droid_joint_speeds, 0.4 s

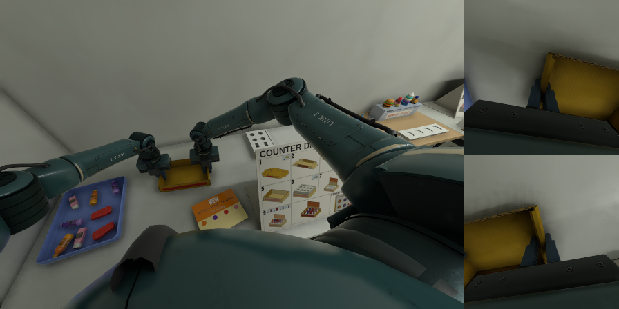R joints 87 15 -123 68 -78 57 -115, 525 -102 23, 0 1 -100, -24 -97 -1, 16. L joints 76 8 -107 48 -88 66 28, 573 85 17, 2 0 -100, -24 -97 -1, 6. Torso joints 445. Base. Head -24 47. Camera 100 -32 572, 62 -28 -73, -41 -91 0

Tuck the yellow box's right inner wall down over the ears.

[0.02, 0.02, -0.01, 0.03, -0.01, 0.03, 0.02, 0.95, 0.00, 0.01, 0.00, 0.01, 0.00, 0.00, 0.01, 0.94, 0.000, 0.000, 0.000, 0.000, 0.00, 0.00]
